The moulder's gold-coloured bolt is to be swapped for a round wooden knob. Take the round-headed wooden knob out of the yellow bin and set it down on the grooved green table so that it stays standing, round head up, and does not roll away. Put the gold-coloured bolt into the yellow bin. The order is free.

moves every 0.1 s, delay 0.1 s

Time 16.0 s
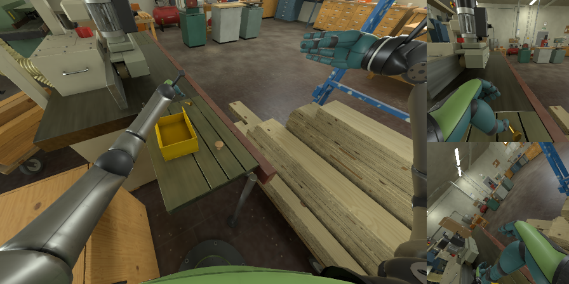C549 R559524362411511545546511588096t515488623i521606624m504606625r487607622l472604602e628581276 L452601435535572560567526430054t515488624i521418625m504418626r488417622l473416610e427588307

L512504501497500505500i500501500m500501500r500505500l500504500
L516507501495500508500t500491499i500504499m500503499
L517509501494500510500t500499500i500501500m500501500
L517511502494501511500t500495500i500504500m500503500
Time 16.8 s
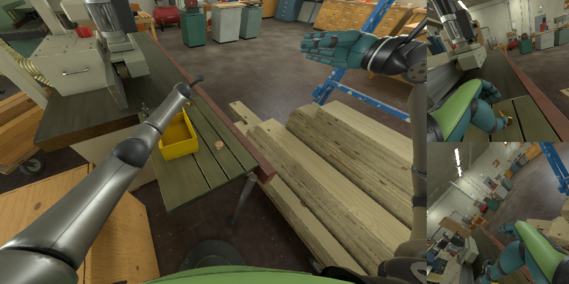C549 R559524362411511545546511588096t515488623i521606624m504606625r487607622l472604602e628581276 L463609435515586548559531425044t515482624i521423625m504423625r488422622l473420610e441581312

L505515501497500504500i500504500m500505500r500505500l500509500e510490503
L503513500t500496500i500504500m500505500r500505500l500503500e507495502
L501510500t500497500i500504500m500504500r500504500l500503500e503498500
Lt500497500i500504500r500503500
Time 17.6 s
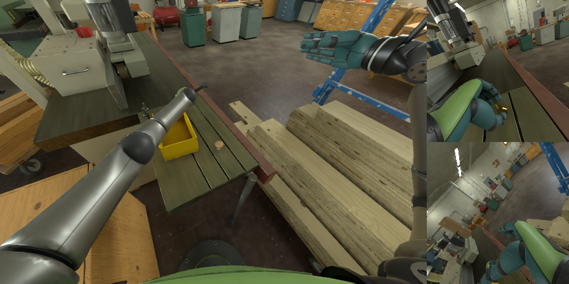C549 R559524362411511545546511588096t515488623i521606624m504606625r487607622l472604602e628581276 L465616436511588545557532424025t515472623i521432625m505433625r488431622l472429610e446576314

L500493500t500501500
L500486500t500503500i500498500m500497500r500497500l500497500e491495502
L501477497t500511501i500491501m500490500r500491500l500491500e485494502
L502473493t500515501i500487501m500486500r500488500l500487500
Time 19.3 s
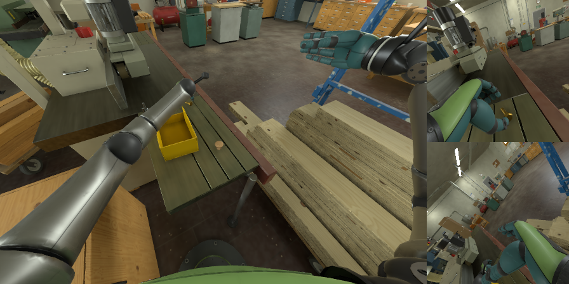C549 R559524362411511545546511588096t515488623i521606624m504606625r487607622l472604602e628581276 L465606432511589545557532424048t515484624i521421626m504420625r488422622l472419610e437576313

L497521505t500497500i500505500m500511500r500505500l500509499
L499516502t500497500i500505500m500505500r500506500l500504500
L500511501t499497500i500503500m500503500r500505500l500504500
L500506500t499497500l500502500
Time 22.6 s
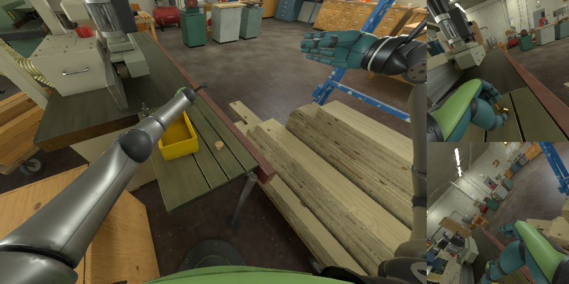C549 R559524362411511545546511588096t515488623i521606624m504606625r487607622l472604602e628581276 L464616436511588546557532424030t515476625i521430625m504431625r488431622l473429609e445574314

Lt500502500i500499500m500499500l500499500
L500497500500502501500m500499501
L500494500501505503500i500499500m500499500
L499493501501508505500
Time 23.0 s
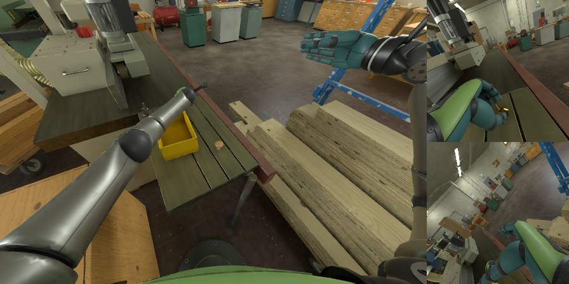C549 R559524362411511545546511588096t515488623i521606624m504606625r487607622l472604602e628581276 L464616436511588546556532424029t515475624i521431625m504431625r488431622l473428609e444574314

L499494501501511506500t500499500i500502500m500502500r500502500l500502500
L498494501502513507500t500496500m500501500
L497495501502515508500t500499500m500502500
L496496502502516509500t500496499i500502499
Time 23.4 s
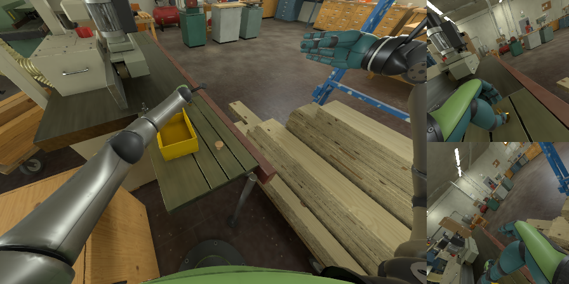C549 R559524362411511545546511588096t515488623i521606624m504606625r487607622l472604602e628581276 L463613436510588546541539417027t515474624i521432625m504432625r488432622l472429609e437575314

L496499503502516509500t500501500i500501500
L496502502502516509500i500500501
L496504502502515508500i500499501
L497505501502514508500
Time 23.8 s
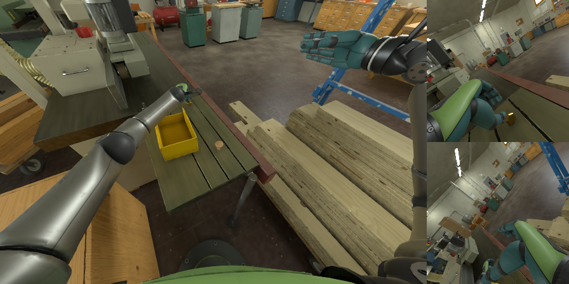C549 R559524362411511545546511588096t515488623i521606624m504606625r487607622l472604602e628582276 L462612437508588546514545412025t515473624i521433625m504433625r488433622l472430609e431575313

L499506500502514508500
L500506500502513507500
L499506500501511506500
L500505500501509505500
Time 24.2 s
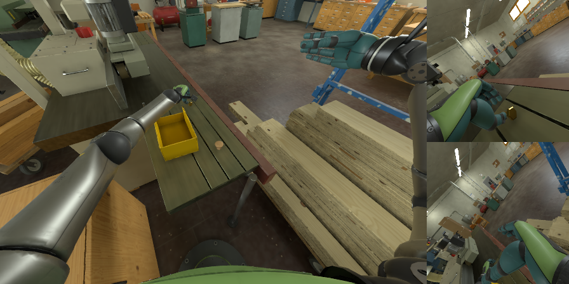C549 R559524362411511545546511588096t515488623i521606624m504606625r487607622l472604602e628582276 L461615438507588548490548413026t515474624i521433626m504433625r488433622l472430609e429574313

L500505500501508504500
L501505500501507504500
L500505500501505503500
L500506500
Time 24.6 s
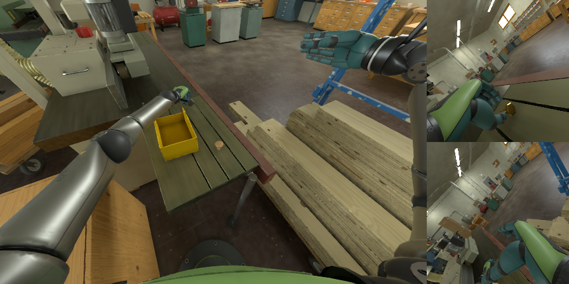C549 R559524362411511545546511588096t515488623i521606624m504606625r487607622l472604602e628581276 L461617438507587548476548416026t515474624i521433626m504433625r488433622l472430609e430573313

L500507500
L500505500
hold
hold
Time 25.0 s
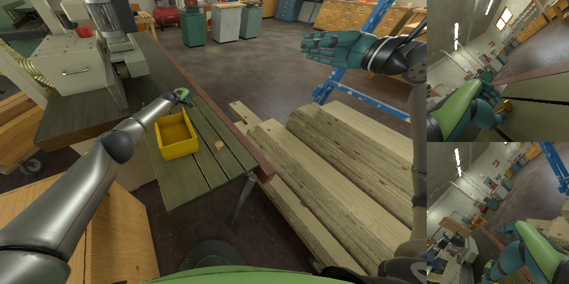C549 R559524362411511545546511588096t515488623i521606624m504606625r487607622l472604602e628581276 L461619438507587548474548417026t515474624i521433626m504433625r488433622l472430609e432574313

L500501499
L500503499
L500504500
L500500500
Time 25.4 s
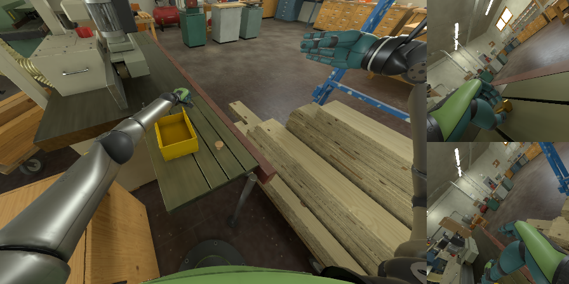C549 R559524362411511545546511588096t515488623i521606624m504606625r487607622l472604602e628581276 L461619438507587548474549417025t515473624i521433626m504433625r488433622l472430609e432574313

hold
Lt500502501
Lt500502501
hold
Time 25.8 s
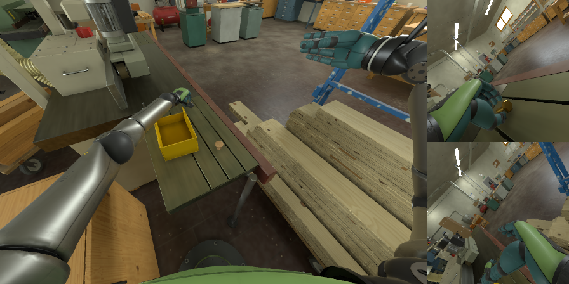C549 R559524362411511545546511588096t515488623i521606624m504606625r487607622l472604602e628582276 L461619438507587548474548417025t515473624i521433626m504433625r488433622l472430609e431574313

Lt500502501
hold
L500500501t500503500
L500499501
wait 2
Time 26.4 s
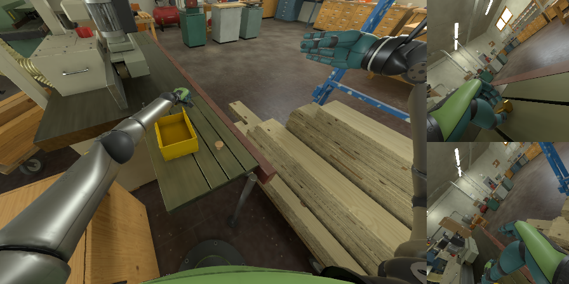C549 R559524362411511545546511588096t515488623i521606624m504606625r487607622l472604602e628581276 L461619438507587548474548416026t515474625i521433626m504433625r488433622l472430609e432574314

hold
L502500500499502505500
L503500500498503510500
L505500501498503511500t500499500
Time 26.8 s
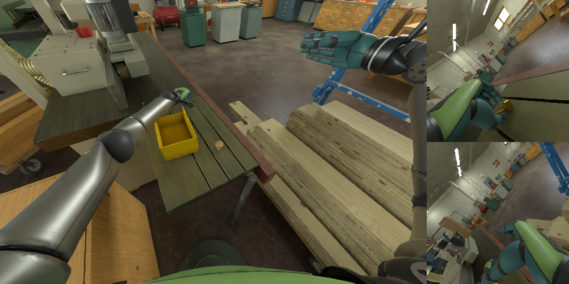C549 R559524362411511545546511588096t515488623i521606624m504606625r487607622l472604602e628581276 L461619438503588547470546417027t515475625i521433626m504433625r488433622l472430609e433574314

L504501501498503509500t500497500i500504500m500503500r500504500l500503500
L502502500498502505500t500494500i500506500m500505500r500506500l500505500
L499502499i500506500m500505500r500506500l500505500
L499501498t500495500i500507500m500505500r500506500l500505500
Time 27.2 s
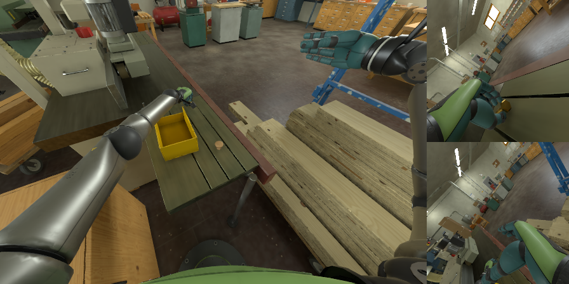C549 R559524362411511545546511588096t515488623i521606624m504606625r487607622l472604602e628581276 L462620438496589545462540417021t515472625i521436626m504436625r488436622l472433609e438571315

L499502497t500495500i500507500m500505500r500506500l500505500
L499501497t500495500i500507500m500505500r500506500l500505500
L499501498t500495500i500507499m500505500r500506499l500505500
Lt500499500i500502499m500505500r500505499l500505500
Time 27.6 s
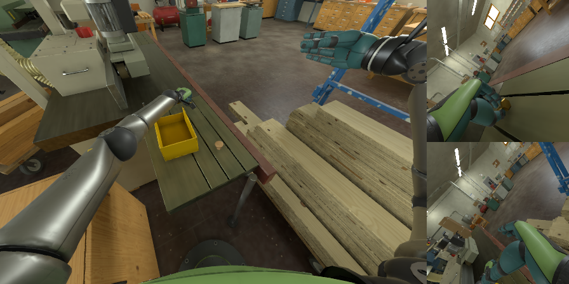C549 R559524362411511545546511588096t515488623i521606624m504606625r487607622l472604602e628582276 L461620437496589545462540417008t515466625i521443627m504443625r488445622l472440609e435572314

Lm500505500l500505500
L499499500t500494498i500506498m500500499r500505500l500507500
L499496500t501489497i500509498m500501499
L500491499t502484495i499510497m500502498
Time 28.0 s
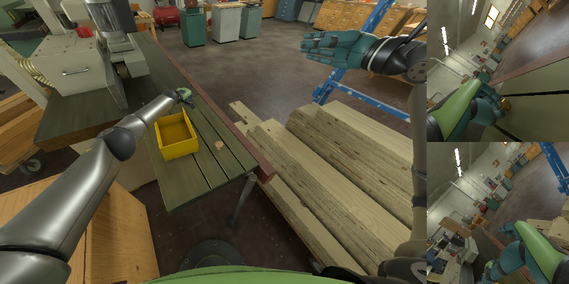C549 R559524362411511545546511588096t515488623i521606624m504606625r487607622l472604602e628582276 L461620437496589545462540416006t514466625i521445626m504446625r488451622l472448609e434572314

L501487499501500500500i499510497
L500486499t501493498r500497500l501498500
L499486498t501493498
L500490499t502492497i499507497m500501500l500498500
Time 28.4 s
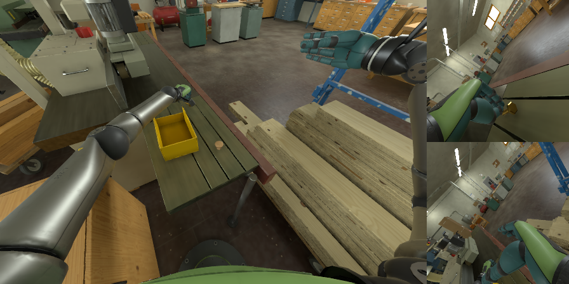C549 R559524362411511545546511588096t515488623i521606624m504606625r487607622l472604602e628581276 L461614436495589545462541417000t515457623i521449625m504448624r488451621l473448609e430570314

Lt502492497
L501500500m501502500
hold
L500500500
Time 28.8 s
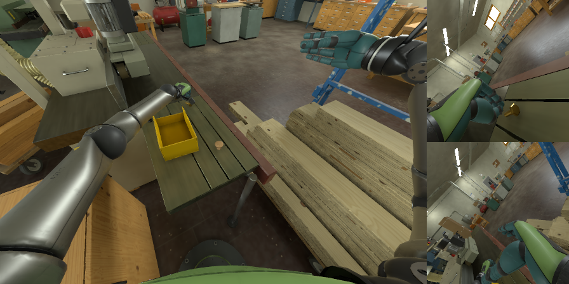C549 R559524362411511545546511588096t515488623i521606624m504606625r487607622l472604602e628581276 L461613436495589546462541417000t514457623i521449625m504448624r488449621l472447609e428569314

L500500501t502496499i499504499m500498500r500498500l500498500
L500500502t501506500i500494500m499492500r500491501l499491501
L500500503t500515501i501487501m499490501r500490500l500488500
L500501504499499500500t500516501i501485500m500487501r500487500l500488500
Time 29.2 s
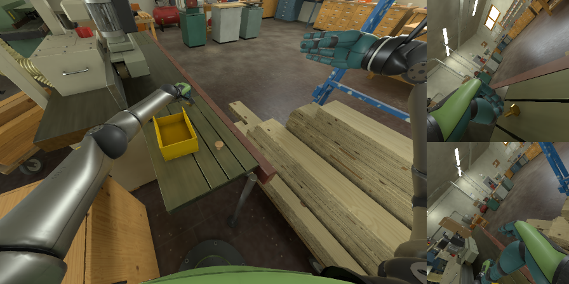C549 R559524362411511545546511588096t515488623i521606624m504606625r487607622l472604602e628582276 L461613436495589546462541417000t515460623i521446625m504443624r488443622l472441610e429569314

L501502503t500511501i500489500l500491499
L501503502i499496499r500494500l500495500
L500506501
L500508500
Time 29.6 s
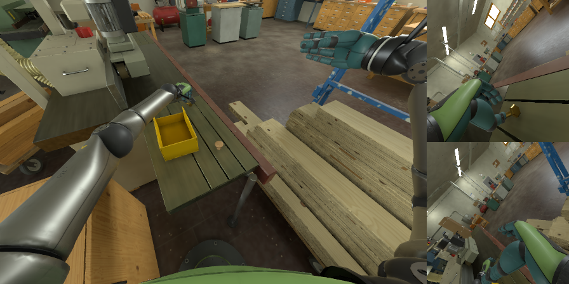C549 R559524362411511545546511588096t515488623i521606624m504606625r487607622l472604602e628581276 L461614438495589545463540416026t515474624i521433625m504433625r488433622l472430609e433569315

L500509500
L500509500
L500508500
L500507500
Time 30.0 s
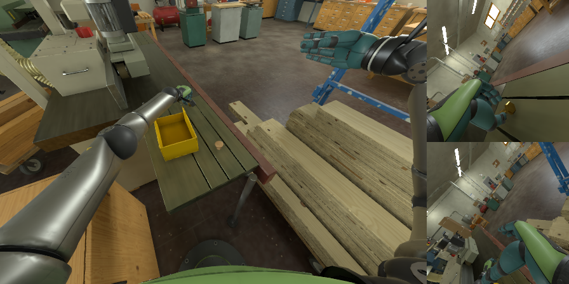C549 R559524362411511545546511588096t515488623i521606624m504606625r487607622l472604602e628581276 L461618438495589545463540416026t515474624i521433625m504433625r488432622l472430610e435570315

L500505500
L501503500
hold
L499501500
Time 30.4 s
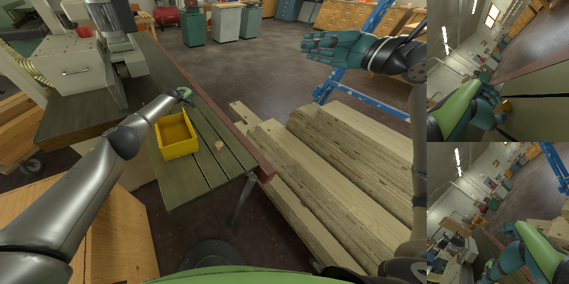C549 R559524362411511545546511588096t515488623i521606624m504606625r487607622l472604602e628581276 L462619438495589545463540416026t515474624i521433625m504433625r488432622l472430610e437571315

hold
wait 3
L500501500
L500502500
hold
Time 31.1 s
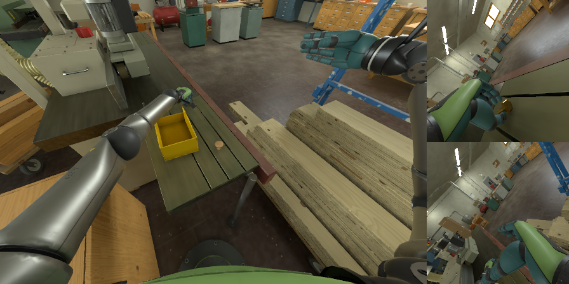C549 R559524362411511545546511588096t515488623i521606624m504606625r487607622l472604602e628582276 L461620438495589545463540416026t515474624i521433625m504433625r488432622l472430610e437571315

L500500500t500500501
hold
hold
hold
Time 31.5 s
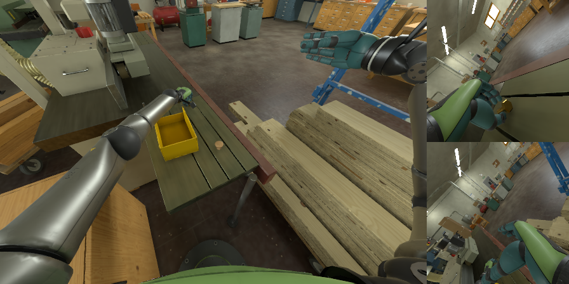C549 R559524362411511545546511588096t515488623i521606624m504606625r487607622l472604602e628582276 L461620438495589545463540416025t515473625i521433625m504433625r488432622l472430610e437571315

hold
Lt501501500
Lt500496500i500502500m500503500r500503500l501504500
L500500499t500494500i500504500m500505500r500505500l501506500
L499499498m500505500r500505500l500506500
L498500498i500504500m500504500r500504500
L499501498t500497499i500501500m500501500
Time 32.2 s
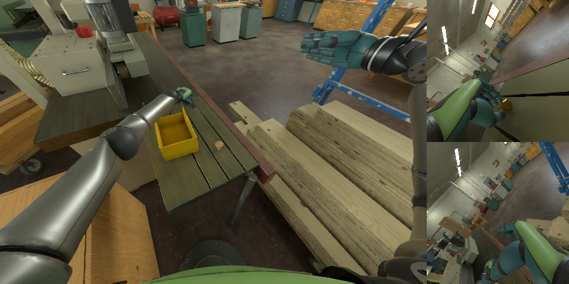C549 R559524362411511545546511588096t515488623i521606624m504606625r487607622l472604602e628581276 L461619437495589545463540416016t515468625i521437625m504437625r488437622l473436610e435572315

L500501497t501492498i500503499m500502499
L500500497t500499500i501500500m500501500
L503500496498502501500t500497499i500502500m500502500
L507500495496503501500t501493498i500504499m500502499
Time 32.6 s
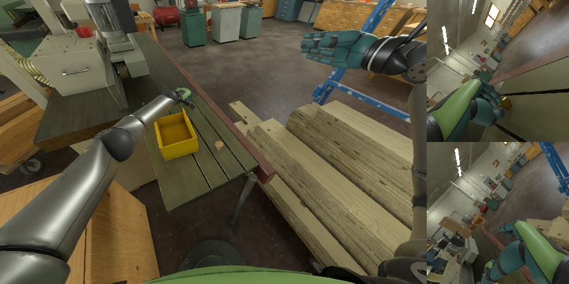C549 R559524362411511545546511588096t515488623i521606624m504606625r487607622l472604602e628582276 L461620436495589545463540416009t515463623i521439625m504439625r488439622l472437610e432572314

L511500493494505501500t500503501i500501501m499500500
L514501490492506502500t500506502
L514501488491505503500t500507502m500499501
L514500486491503503500
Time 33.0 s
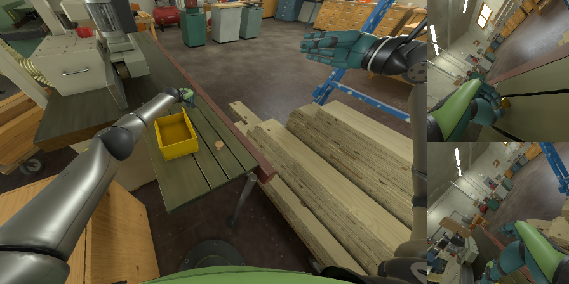C549 R559524362411511545546511588096t515488623i521606624m504606625r487607622l472604602e628582276 L465620433496593537456532416010t515465624i521439626m504440625r488439622l472437610e433571314

L513500485491503503500t500501500
L512500485492503503500
L512501486492502503500t500499500
L509501488493502502500
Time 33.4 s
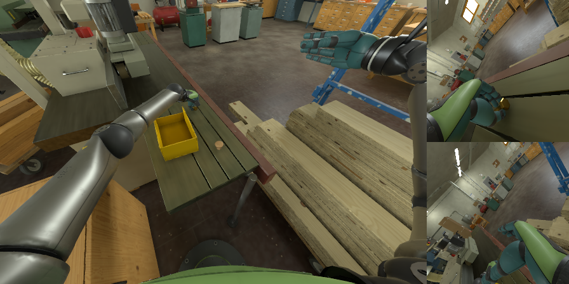C549 R559524362411511545546511588096t515488623i521606624m504606625r487607622l472604602e628582276 L471621426493597525451519415013t515468625i521440626m504440625r488439622l472437610e433569315

L506500494
hold
L500500500
hold
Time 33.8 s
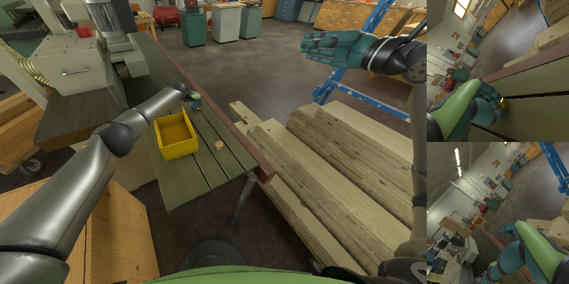C549 R559524362411511545546511588096t515488623i521606624m504606625r487607622l472604602e628582276 L473621423491598519449512415012t515467625i521440626m504440625r488439622l472437610e433569315

L500500500499500500500
L499502500498500498500
L500502501497500496500
L499502501
L500502500499500499500
